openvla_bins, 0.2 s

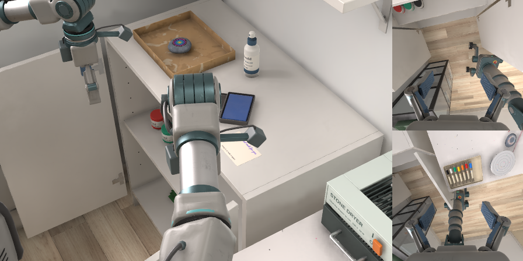R 8 115 1015, 4 74 67, 29 64 -72, 96. L -231 -93 1360, 4 74 67, 29 63 -72, 96. Base. Camera 1848, -4 -74 -67

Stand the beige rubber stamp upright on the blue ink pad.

128 127 129 128 128 128 255 128 127 130 128 128 128 255 127 168 110
